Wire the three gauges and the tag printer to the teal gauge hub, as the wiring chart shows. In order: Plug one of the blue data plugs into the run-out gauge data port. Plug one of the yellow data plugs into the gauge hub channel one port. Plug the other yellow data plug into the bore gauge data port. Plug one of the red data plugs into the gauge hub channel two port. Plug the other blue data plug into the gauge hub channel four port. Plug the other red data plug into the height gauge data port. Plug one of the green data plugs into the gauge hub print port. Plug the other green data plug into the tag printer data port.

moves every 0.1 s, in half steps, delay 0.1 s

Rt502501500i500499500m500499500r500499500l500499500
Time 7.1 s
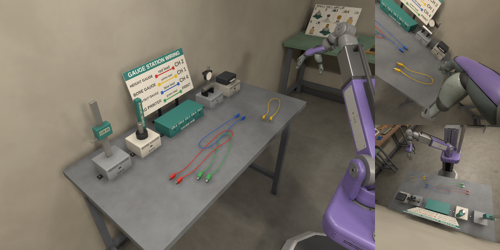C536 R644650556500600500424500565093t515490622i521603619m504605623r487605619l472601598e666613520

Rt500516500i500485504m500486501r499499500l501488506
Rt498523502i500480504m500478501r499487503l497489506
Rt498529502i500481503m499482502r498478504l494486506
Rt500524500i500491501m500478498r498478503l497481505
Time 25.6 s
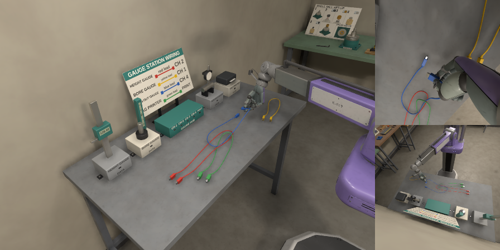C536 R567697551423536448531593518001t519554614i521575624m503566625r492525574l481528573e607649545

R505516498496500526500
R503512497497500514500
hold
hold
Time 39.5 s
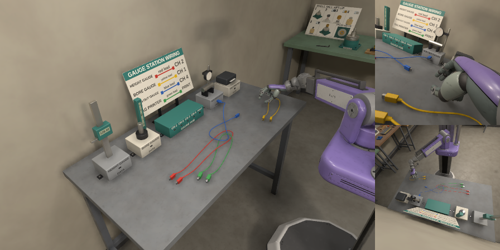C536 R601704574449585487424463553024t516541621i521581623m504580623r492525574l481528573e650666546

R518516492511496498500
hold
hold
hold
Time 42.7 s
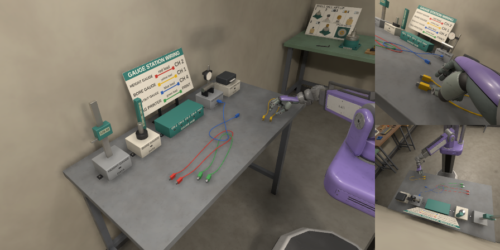C536 R610710551450586492422460548024t516541621i521581623m504580623r492525574l481528573e657670522

hold
Rt503515493i500504501m500507500
hold
hold
hold
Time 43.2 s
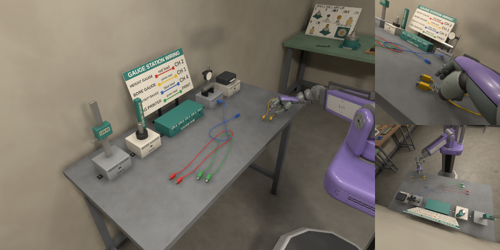C536 R610710551451587492422460548018t518552617i521584623m504585623r492525574l481528573e658670522

Rt500501499
Ri500501500
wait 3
R494512487
R488526476
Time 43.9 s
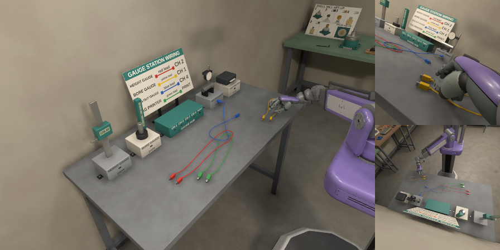C536 R610710551451587492422460548015t519556614i521585623m504587623r492525574l481528573e658670522

R489536479
R494536487
R498530495
R499522497
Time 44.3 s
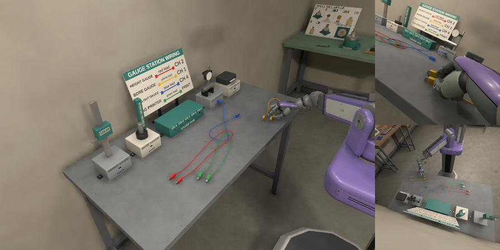C536 R609717548450586492422460548015t519556614i521586623m504587623r492525574l481528573e656676519

R500512500
hold
hold
hold
Ri500492500m500486500
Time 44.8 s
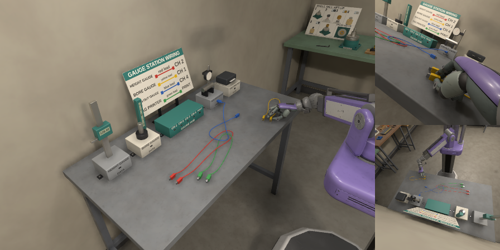C536 R609719548451587492422460548015t519556614i521586623m504587623r492525574l481528573e656678519

Ri500486500m500487501
Ri500486500m500487501
Ri500480498m500487500
Rt501502498i500479497m500487499
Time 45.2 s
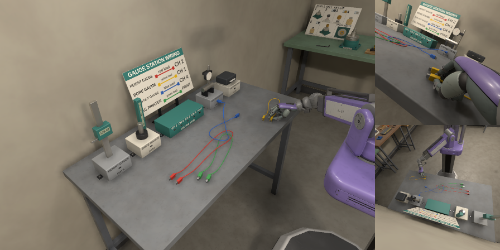C536 R609719548450586492422460548007t518555615i521577624m504576624r492525574l481528573e656678519

Rt501506496i500479496m500485498
Rt502510493i499479495
Rt503515490
Rt504520488m500487497
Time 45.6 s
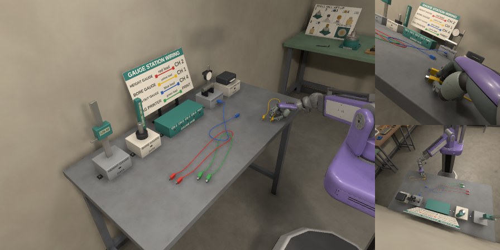C536 R608718548450586493422459548005t518551616i522570623m504572625r492525574l481528573e656678519

hold
hold
hold
R499484497503500499500
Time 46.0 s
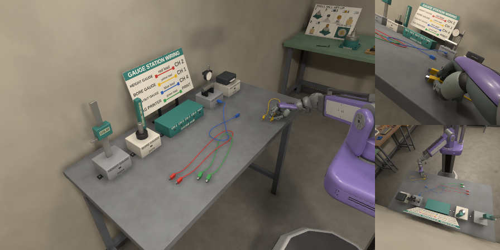C536 R608718548450586493422459547004t517553616i522571623m504572626r492525574l481528573e656678519

R491460496
R466436489493500502500t501505497i499496499
R438428483479502505500t500508495i499494499
R422434479462508505500t500512492i499491498
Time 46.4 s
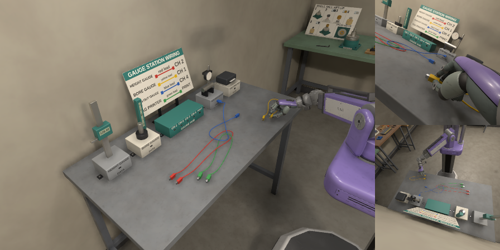C536 R606711547450586492422459548003t519552616i521572623m503567625r492525574l481528573e654672517

R416444479447512504500t499515490i499487498m501492498
R410454477442514502500t498518488
R407462476442514502500t498520486
R402466472441514499500
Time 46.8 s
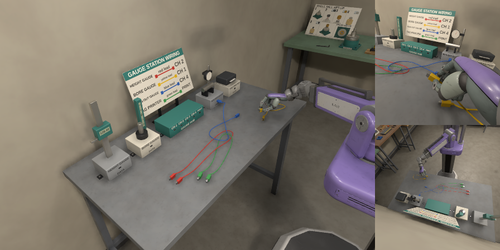C536 R589699542447579468427476564002t519553615i520573623m503566625r492525574l481528573e640662518

R398470470441514497500
R392476468443516493500
R389480467441516491500
R387486466442518489500
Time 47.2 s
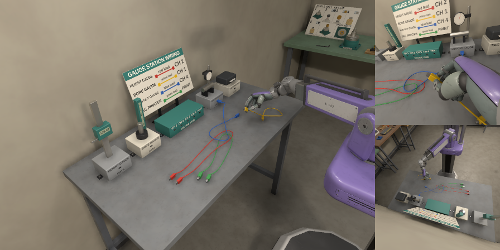C536 R567693535445562444434508574002t518554615i520574623m503567626r492525574l481528573e623657520

R387490466443518487500
R387496464446520484500
R388500462445522481500
R392506464448522478500
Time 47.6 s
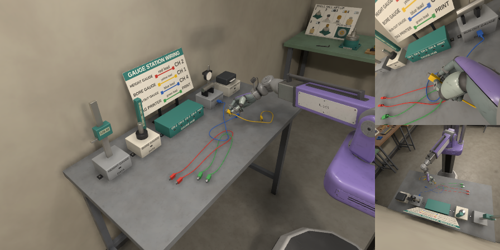C536 R543690527442542430445544571002t518554615i520574623m503567626r492525574l481528573e601655520

R394510464449524477500
R399516466452526475500
R406518467454528474500
R411520469457530473500
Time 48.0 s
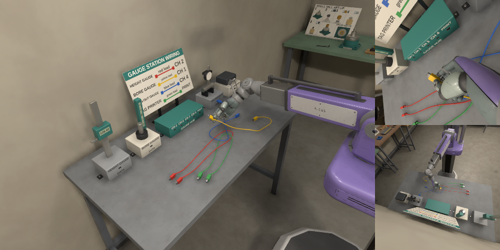C536 R521692519436526428466575557002t518554615i520574623m503568626r492525574l481528573e580656518

R417522471457532471500
R420526474460534470500
R424528476462534471500
R429530480467530475500
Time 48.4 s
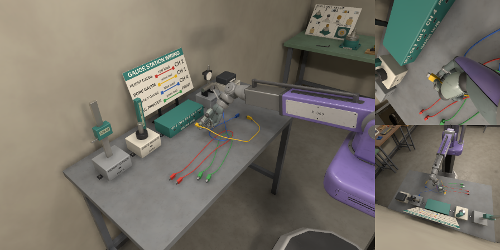C536 R502697513425519437494593535002t518554615i520574623m503568626r492525574l481528573e561658515

R435532486474524478500
R449528494484514485500
R463522501492506493500
R483510504497502497500
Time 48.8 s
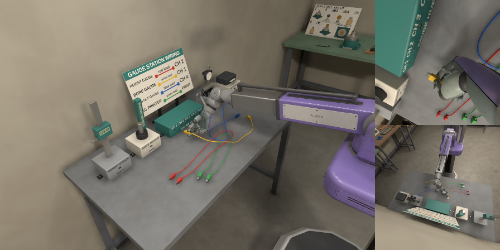C536 R488704510418521446514598516002t518554615i520574623m503568626r492525574l481528573e546661514

hold
hold
hold
R503498499
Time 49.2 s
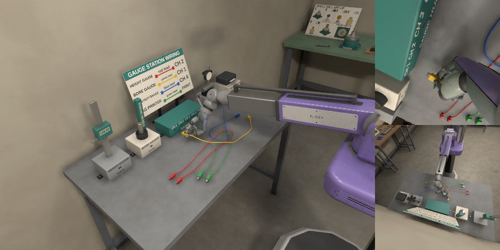C536 R486705511418521446516598515002t518554615i520574623m503568626r492525574l481528573e543662514

hold
hold
R504496500
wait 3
R492500510500498504500
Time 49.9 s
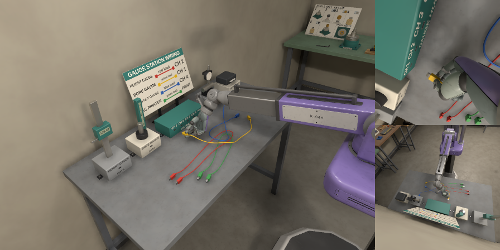C536 R486705511418521446516598515002t518554615i520574623m503568626r492525574l481528573e543662514

R480504520502496507500
R472506528503496510500
R470506527503496510500
R476504523502496507500
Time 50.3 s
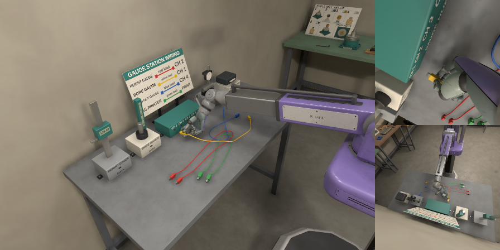C536 R482706514419518445511598516002t518554615i520574623m503568626r492525574l481528573e541664518

R483504517502498505500
R492500510
hold
hold
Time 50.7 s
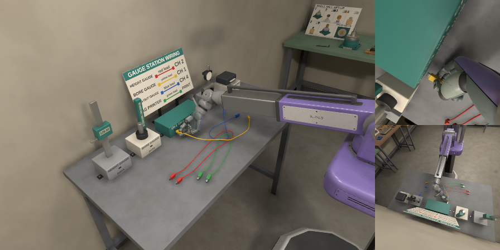C536 R478707518419516444507598518002t518554615i520574623m503568626r492525574l481528573e537667522

hold
R503498499499500502500
R500498500
R499498504
R496498505
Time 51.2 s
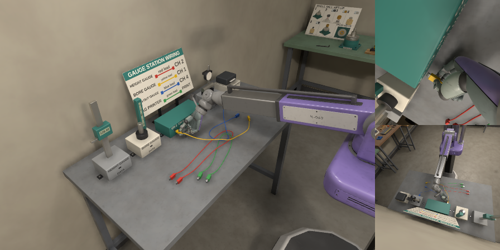C536 R478707518419515444507598517002t518554615i520574623m503568626r492525574l481528573e537667522

R496496505
R496496505
hold
Rt501503499
